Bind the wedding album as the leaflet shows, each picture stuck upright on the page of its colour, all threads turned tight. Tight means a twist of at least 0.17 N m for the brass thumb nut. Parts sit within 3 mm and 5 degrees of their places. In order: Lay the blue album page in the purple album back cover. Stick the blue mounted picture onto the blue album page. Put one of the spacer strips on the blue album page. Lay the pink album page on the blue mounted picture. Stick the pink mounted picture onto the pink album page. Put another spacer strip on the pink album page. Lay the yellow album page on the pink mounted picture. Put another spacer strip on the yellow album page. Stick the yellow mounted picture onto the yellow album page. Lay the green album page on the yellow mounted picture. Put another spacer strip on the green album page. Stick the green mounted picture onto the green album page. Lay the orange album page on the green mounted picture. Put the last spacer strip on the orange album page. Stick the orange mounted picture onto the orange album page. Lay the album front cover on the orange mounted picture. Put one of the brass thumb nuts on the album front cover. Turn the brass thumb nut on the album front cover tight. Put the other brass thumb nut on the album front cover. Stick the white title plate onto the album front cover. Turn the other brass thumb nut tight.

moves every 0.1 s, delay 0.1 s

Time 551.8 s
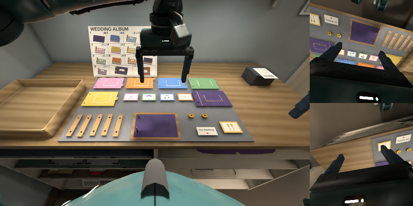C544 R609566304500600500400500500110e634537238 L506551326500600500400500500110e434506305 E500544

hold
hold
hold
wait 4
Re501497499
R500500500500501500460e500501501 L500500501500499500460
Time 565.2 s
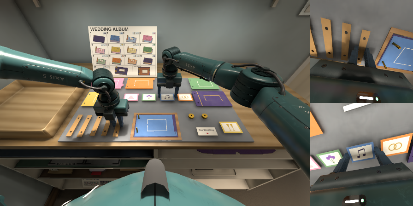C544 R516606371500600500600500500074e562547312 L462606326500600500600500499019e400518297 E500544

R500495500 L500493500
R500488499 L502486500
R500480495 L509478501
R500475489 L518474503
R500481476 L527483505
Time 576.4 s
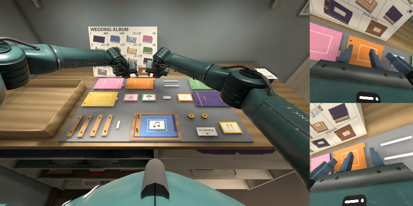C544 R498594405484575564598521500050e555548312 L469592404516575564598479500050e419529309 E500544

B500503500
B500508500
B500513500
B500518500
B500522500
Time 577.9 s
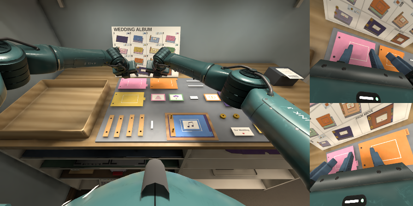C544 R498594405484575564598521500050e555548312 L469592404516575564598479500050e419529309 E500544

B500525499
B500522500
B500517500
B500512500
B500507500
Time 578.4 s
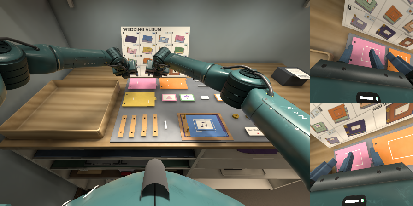C544 R498594405484575564598520500050e556548312 L469592404516575564598479500050e419529309 E500544

hold
hold
hold
hold
hold
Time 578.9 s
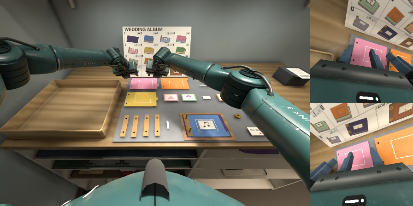C544 R498594405484575564598521500050e555548312 L469592404516575564598479500050e419529309 E500544

hold
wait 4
R500508500 L501508500
R500516500 L503517500
R499521500 L503521500
R499521500500499500500 L503520501
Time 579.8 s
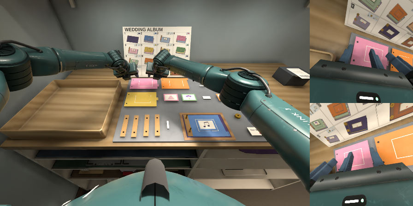C544 R498597405484575564598521500050e555550312 L469596404516575564598479501050e420531310 E500544

R498516500 L502516500
R498510500 L502510500
R497505500 L503505500
R496501500 L504502500
R496500500 L505500500
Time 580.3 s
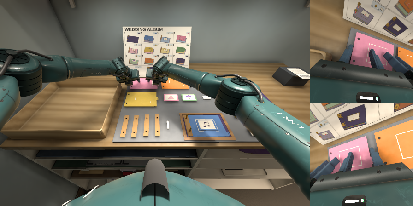C544 R497605405483575564598521501050e553553311 L471603404516575564598479501050e422536310 E500544

R495498500 L505498500500501500500
R494492499 L505492500
R495484498 L506484499
R500475493 L510475494
R506470487 L517471488
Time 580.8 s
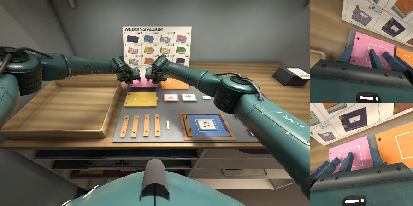C544 R497601405485575564598520500051e552552312 L471600404515575564598480501051e422534310 E500544

R517478477 L528479477
R527491468 L538491468e507479498
R532498464 L543498464e512484500
R533500462 L544500463e513490501
R532501462 L543500462500501498500e515493502
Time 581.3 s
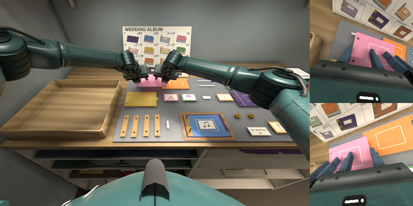C544 R510593392485575564598519500051e577547310 L484592391514575564598481501051e424523309 E500544

R532501462500499501500 L544500462e518493502
R532501462 L544500462e521494502
R532501461 L544500462e524495502
R532501461 L544500462500501498500
R532501462 L544500462
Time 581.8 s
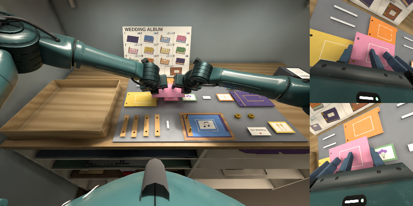C544 R531594371485575565598519500051e603547297 L505593370514575564598481501051e434520310 E500544

R532501462 L544500461
R532501462 L544500461e533499499
R532501462 L544500461e536499497
R532501462 L544500461e536502496
R531501462 L543500462e536503494
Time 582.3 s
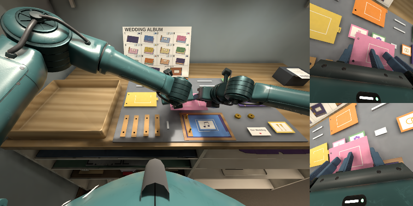C544 R552595351485575564598519500051e623546275 L526594350514575565598481501051e451519310 E500544

R529502464 L541500464
R524501469500498501500 L536499469
R518500475 L530499475
R509500483 L522500483
R503501489 L515500489
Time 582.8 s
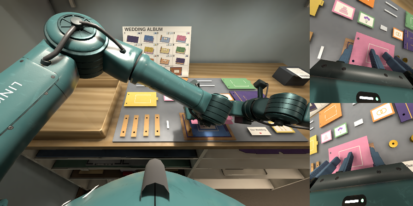C544 R569595334486575564598519500051e633543249 L543594333513575565598481501051e468521306 E500544

L510499494
hold
R494499499
hold
R493499499
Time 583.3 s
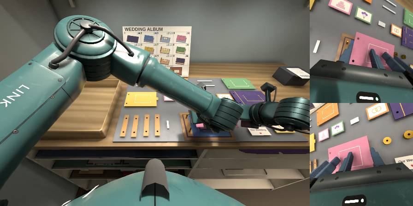C544 R572595331486575564598519500051e633542245 L546594330513575564598481502051e471521305 E500544

hold
hold
R488500497 L500500496
R482502494 L494502493500501498500
R478503492500498502500 L491502492
R478503492500497502500 L491502492500500498500
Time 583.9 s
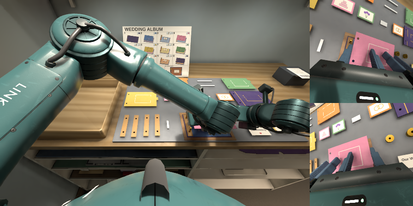C544 R569596330486575564598519500051e633542246 L543595328513575565598481502051e469521306 E500544

R482504494 L495503494
R488505497 L500504496
R491505498 L503505498
R492504498 L505505499
R493504499 L505504499
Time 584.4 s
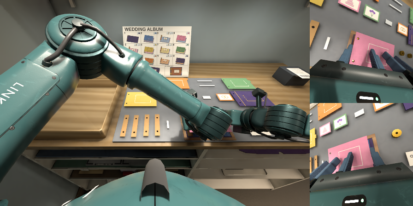C544 R565598328485575564598518501051e633544249 L539597327513575565598481503051e467521307 E500544

R493504499 L505502499
L505501499
hold
L506499499
hold
hold
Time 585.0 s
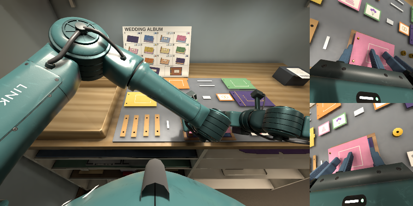C544 R565600328485575564598518501051e633544249 L539599327512575565598481503051e467522307 E500544

R493503498 L505502499
R493506498 L505506499
R494508499 L505508499e498514504
R496508499 L503507499e495515505
R498504499 L500504499
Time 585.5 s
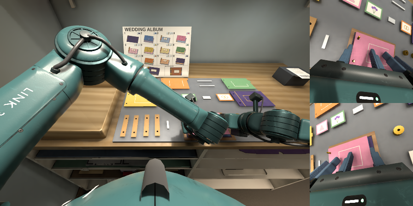C544 R565603328485575564598519501051e632545250 L539602327513575565598481503051e467525307 E500544

R502501499 L498500499
R504500499 L496500499
R505499500 L495499500
R503494500 L496493500
R501487501 L498485501
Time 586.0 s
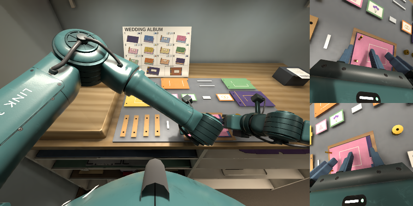C544 R566603328483575564598520502050e633544247 L537602326515575564598480502050e464527309 E500544

R495479505498500500500 L496478501498500500500
R488476510495500499500 L491476500494501501500
R478484519491499498500e489497545 L481486501489501503500
R470495527487499497536 L473499501485502504481
R466501531486499496500 L470504502483502505500
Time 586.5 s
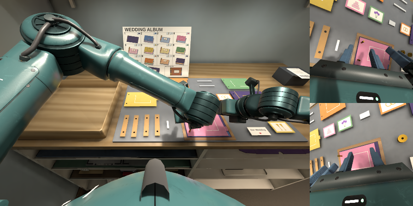C544 R559594334484582556598518501050e631543257 L530592327513583555598483502050e456521310 E500544

R464504530485499495500 L470505501482502505500
R465503529485499495500 L470504500482502505500
R464503530486499496500 L470504500482502505500
R464503530486499496500 L470504501483502505500
R465502530486499496500 L471504501483502505500
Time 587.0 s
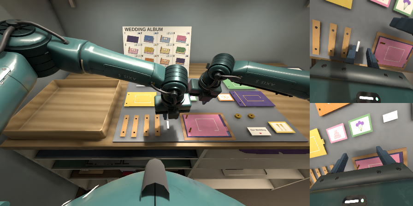C544 R540596351491595530600509499086e610542291 L514594327506597524600493502031e439523311 E500544

R466502529486499496500 L474503500485502504500
R468502528487499496500 L479501500488502503500
R472502524489500497500 L486501500492501502500
R478502520491500498500 L492501500495500502500
R486501514494500498500 L496500500
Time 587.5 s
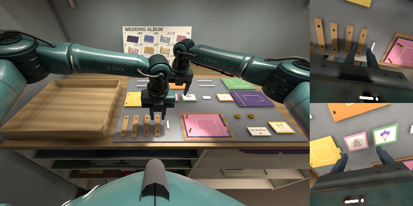C544 R523597366498600504600502499086e579541309 L503596327501600501600499500031e430527311 E500544

R492501508497500499500 L499500500
R497500504
hold
hold
R500500500500500499500
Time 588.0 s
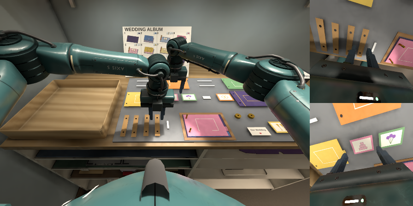C544 R520597369500600500600500499086e568541312 L502596327500600500600500500031e429527311 E500544

hold
R500500500500500500500
hold
hold
R501506502 L501507499e501499500
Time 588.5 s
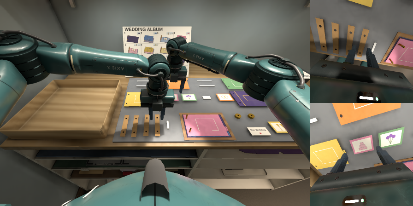C544 R519597369500600500600500499086e568541312 L502596327500600500600500500031e429527311 E500544

R503513504500499500500 L502514499
R503518504 L502517499
R503518504 L501518499
R502514502 L501515499
R500511500 L500510500
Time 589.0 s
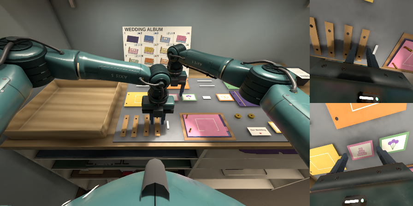C544 R521604371500600500600500500086e567545312 L503604327500600500600500500031e431530312 E500544

R499506500 L500506500
R500502500
hold
hold
R500500500500499500482 L500500500500500500482
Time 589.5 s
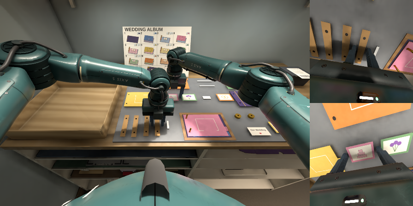C544 R521607371500600500600500500086e566546312 L503606327500600500600500500031e431532312 E500544

hold
R500500500500500500500
hold
hold
hold
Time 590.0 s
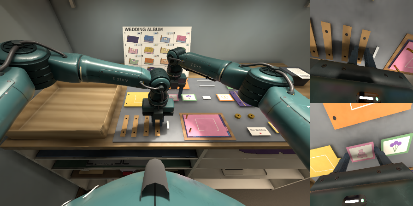C544 R521607371500600500600500501074e566546312 L503606327500600500600500500019e431532312 E500544

hold
R500495500 L500493500
R501488500 L501485500
R505479500 L509478501
R511475500 L519475501
R525481500 L534483501
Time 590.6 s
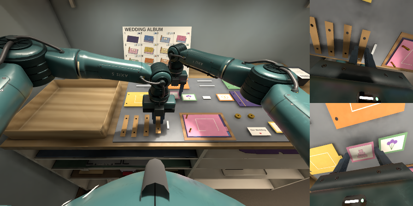C544 R522602371500600500600500501074e568544312 L504600327500600500600500500019e432529312 E500544

R535491500 L545494502
R535497501 L544500502
R529499501 L536501501
R519500500 L524501500
R511500500500501500500 L515501500
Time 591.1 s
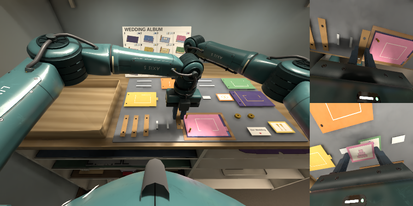C544 R538596371500600500600500501074e580541309 L525596327499600499600501500019e453529312 E500544

R505500500 L507500501
hold
hold
hold
hold
L507503499
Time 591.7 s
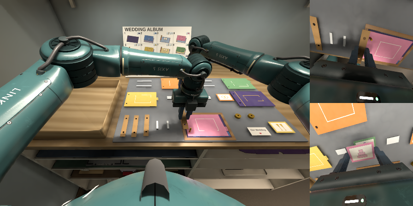C544 R541596371500600500600500500074e582541308 L529596327500600500600500500019e456530311 E500544

L513505497500499500500
L514506496
L511506498
L506506499
L502506499
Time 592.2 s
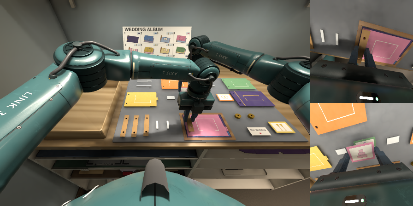C544 R541596371500600500600500500074e582541308 L535599326500600500600500501019e462532310 E500544

L500505500
L500505500
hold
hold
hold
